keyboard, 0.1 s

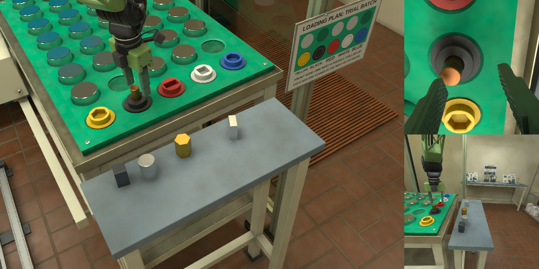R -195 650 800, 0 100 0, 72 0 -70, 58. Base. Camera 755, -3 72 69, 100 4 0

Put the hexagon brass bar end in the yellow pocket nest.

> d14 f2 s17 q2 x1
